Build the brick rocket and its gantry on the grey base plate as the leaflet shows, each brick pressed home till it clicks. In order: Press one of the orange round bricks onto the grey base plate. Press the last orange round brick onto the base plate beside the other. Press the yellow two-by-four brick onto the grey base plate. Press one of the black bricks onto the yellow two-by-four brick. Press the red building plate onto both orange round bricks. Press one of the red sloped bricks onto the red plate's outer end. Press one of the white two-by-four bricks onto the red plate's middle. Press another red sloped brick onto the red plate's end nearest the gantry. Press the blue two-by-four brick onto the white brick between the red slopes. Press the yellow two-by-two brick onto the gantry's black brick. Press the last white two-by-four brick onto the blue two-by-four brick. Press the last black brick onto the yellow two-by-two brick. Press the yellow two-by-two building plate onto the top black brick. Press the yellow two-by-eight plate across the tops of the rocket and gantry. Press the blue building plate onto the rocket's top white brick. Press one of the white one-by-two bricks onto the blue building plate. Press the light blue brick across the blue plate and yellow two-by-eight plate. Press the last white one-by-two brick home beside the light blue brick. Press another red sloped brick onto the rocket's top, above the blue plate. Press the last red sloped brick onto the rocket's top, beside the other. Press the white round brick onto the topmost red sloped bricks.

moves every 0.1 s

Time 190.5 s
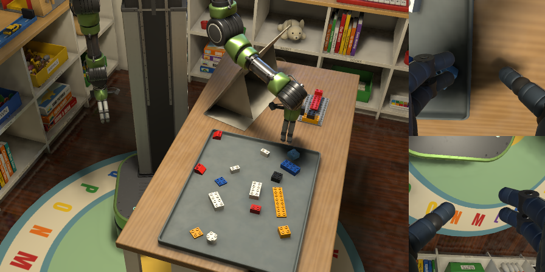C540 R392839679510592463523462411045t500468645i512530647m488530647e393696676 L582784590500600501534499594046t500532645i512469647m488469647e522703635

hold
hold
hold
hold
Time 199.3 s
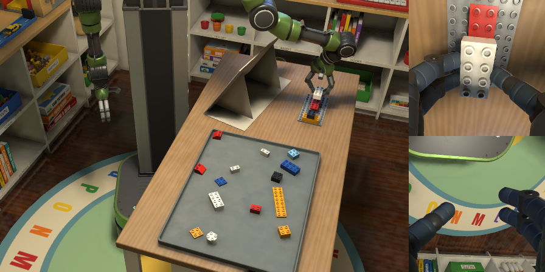C540 R393839679510592463523461411045t500468645i512530647m488530647e393696676 L620781654503600499406503535025t500520644i512478646m488478647e554694647

hold
L499501501
L498502501499500500500
L497505501
L498509501
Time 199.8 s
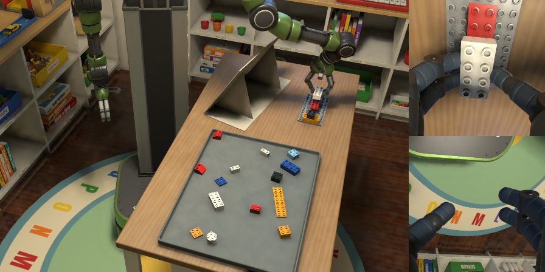C540 R393839679510592463523461411045t500468645i512530647m488530647e393696676 L619781654503600498406503535025t500520644i512478646m488478647e554694647

L498512500
L499514500
L500511501
L501508502
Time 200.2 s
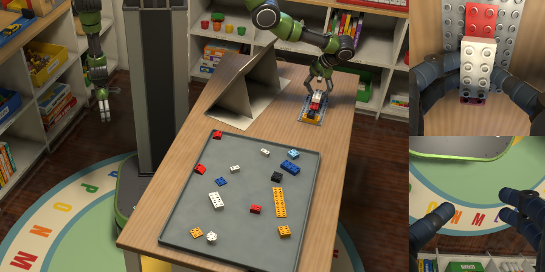C540 R393839679510592463523461411045t500468645i512530647m488530647e393696676 L619785654503600498406503535025t500520644i512478646m488478647e556693647

hold
L500503501
L500503500
L501503500
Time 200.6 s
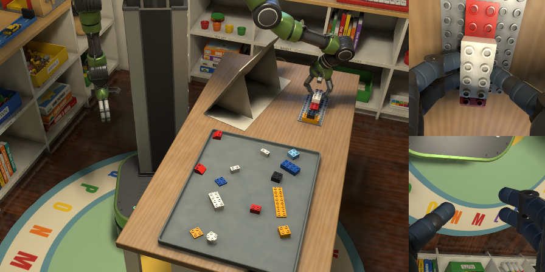C540 R393839679510592463523461411045t500468645i512530647m488530647e393696676 L619786655503600498406503535025t500520644i512478646m488478647e557692647

L499503500
L498502500
L498504500
L499506500
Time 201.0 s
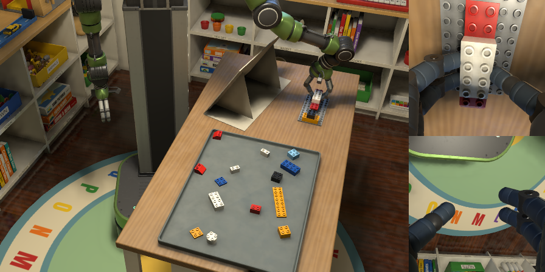C540 R393839679510592463523461411045t500468645i512530647m488530647e393696676 L619787655503600498406504535025t500520644i512478646m488478647e557692647

L499510500
L499515499
L499519499
L499521499
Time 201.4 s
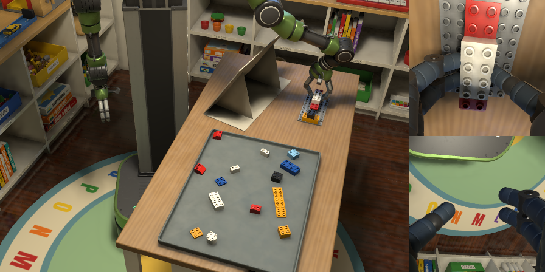C540 R392839679510592463523461411045t500468645i512530647m488530647e393696676 L620788655503600498406504535025t500521644i512479646m488479646e559691648

L499519500500500501500t500473488i500523492m500523492
hold
hold
hold
hold
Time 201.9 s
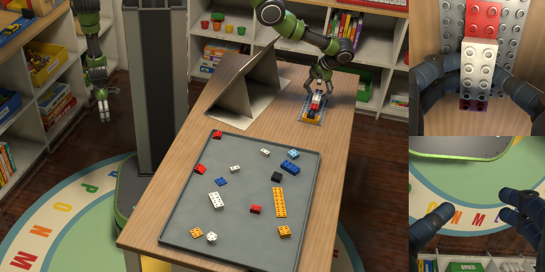C540 R392839679510592463523461411045t500468645i512530647m488530647e393696676 L620788655503600498406504535025t500521643i512479645m488479646e561690648

L498508499
L498500499t500479492i500517495m500517495
L498499499t500493498i500506499m500506499
Lt500501500i500500499m500500499
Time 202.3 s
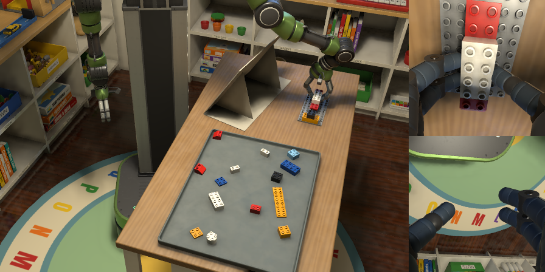C540 R393839679510592463523461411045t500468645i512530647m488530647e393696676 L620788655503600498406503535027t500522644i512478646m488478646e559692648

L498500500t500502500i500498500m500498500
Lt500502500i500497500m500497500
Lt500503500i500497500m500497500
hold
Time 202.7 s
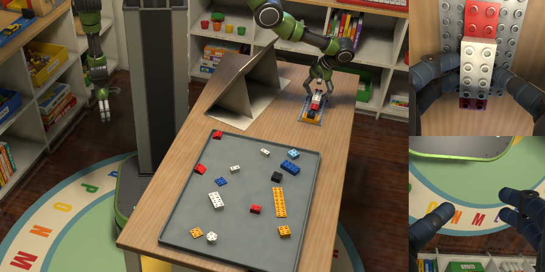C540 R393839679510592463523461411045t500468645i512530647m488530647e393696676 L619787655502600498406503535033t500525644i512475646m488475646e558692648

Lt500501500
L500499499t500503500i500496500m500496500
L500490499t500504501i500495501m500495501
L499480496500499499500t500505501
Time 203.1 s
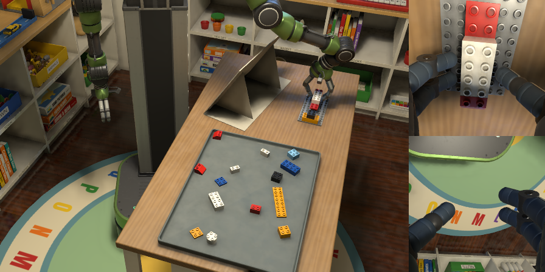C540 R393839679510592463523461411045t500468645i512530647m488530647e393696676 L619786655502600498406503535041t500529645i512471646m488471647e558692647

L498477488500498498500
L496481477500496496500
L493489460499492493500i500499500
L489495445498488491500
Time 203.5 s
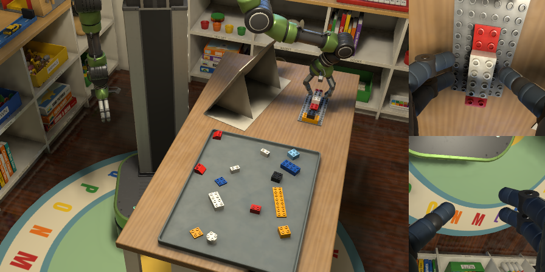C540 R392839679510592463523461411045t500468645i512530647m488530647e393696676 L618780646508600498405508529044t500531645i512470647m488470647e550696646

L485499434497484491500
L480501428497481494500
L475502427497480498500
L471502427498480503500m500499500
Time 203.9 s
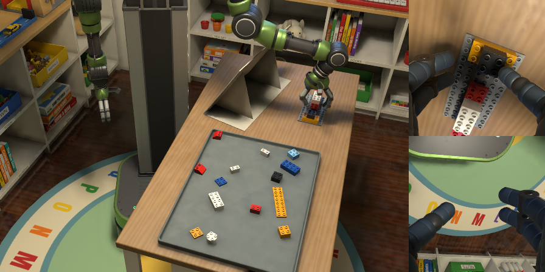C540 R392839679510592463523461411045t500468645i512530647m488530647e393696676 L612780624515599498401515509045t500531645i512469647m488470647e540699641

L467503428498481508500
L463503430499482511500
L458503433499482510500
L453503435499482508500
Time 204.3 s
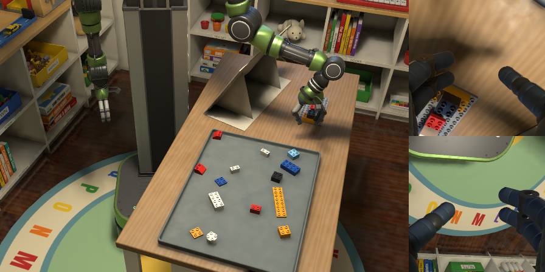C540 R393839679510592463523461411045t500468645i512530647m488530647e393696676 L599780602505600500401505489045t500531645i512469647m488469647e538699636

L448503439499482505500
L444503442499481503500
L440503447499481502500
L437504451499480501500
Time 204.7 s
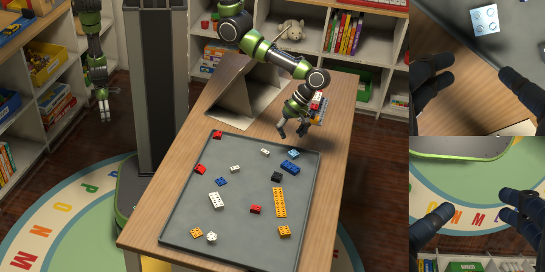C540 R392839679510592463523461411045t500468645i512530647m488530647e393696676 L581781584502600501405503469045t500531645i512469647m488469647e530701635

L433504456498480501500
L431504460498479501500
L428503465498479501500
L426503470499478501500
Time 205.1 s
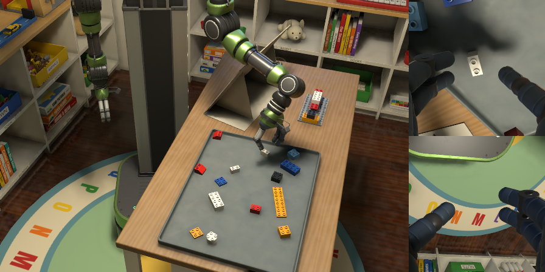C540 R392839679510592463523461411045t500468645i512530647m488530647e393696676 L558782572502600501415502448045t500531645i512469647m488469647e518703640

L424504476499478501500
L423504482498478501500
L422504488498478501500
L422504494498478501500
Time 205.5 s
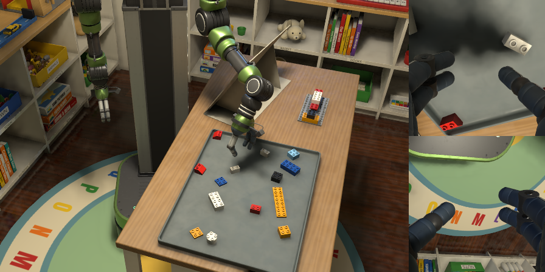C540 R392839679510592463523461411045t500468645i512530647m488530647e393696676 L534783566501600502430502429045t500531645i512469647m488469647e510703651

L424503500498478501500
L428503505498479501500
L439503507498482501500
L451503508498485501500
